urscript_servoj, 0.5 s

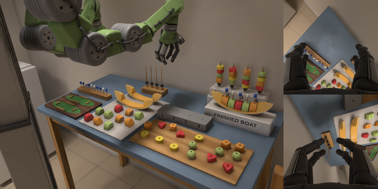R joints -25 28 49 33 142 136 -36, 572 91 229, -6 21 -98, -97 -24 0, 29, tips 18 -23 147, 18 23 146, -18 23 146, -18 -23 146. L joints 45 -29 80 74 119 149 -124, 364 479 233, 14 14 -98, 95 -31 9, 126, tips 18 74 147, 18 -74 147, -18 -74 147, -18 74 147. Torso joints 774. Base. Camera 26 -900 583, 34 84 -43, 91 -41 -8
servoj([-0.4338, 0.4849, 0.8528, 0.5822, 2.4793, 2.3748, -0.6316]) # right
rq_move(195) # right
set_thumb([0.018, -0.023, 0.147]) # right
set_index([0.018, 0.023, 0.146]) # right
set_middle([-0.018, 0.023, 0.146]) # right
set_ring([-0.018, -0.023, 0.146]) # right
servoj([0.7896, -0.5071, 1.4040, 1.2893, 2.0778, 2.6071, -2.1675]) # left
rq_move(0) # left
set_thumb([0.018, 0.074, 0.147]) # left
set_index([0.018, -0.074, 0.147]) # left
set_middle([-0.018, -0.074, 0.147]) # left
set_ring([-0.018, 0.074, 0.147]) # left
set_torso([0.774])
set_base([0.000, 0.000, 0.0000])

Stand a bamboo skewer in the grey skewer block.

servoj([-0.4356, 0.4859, 0.8522, 0.5820, 2.4787, 2.3743, -0.6298]) # right
set_thumb([0.018, -0.023, 0.146]) # right
set_index([0.018, 0.023, 0.147]) # right
set_middle([-0.018, 0.023, 0.147]) # right
servoj([0.7920, -0.5048, 1.4009, 1.2900, 2.0813, 2.6052, -2.1673]) # left
set_base([0.018, 0.011, -0.0311])
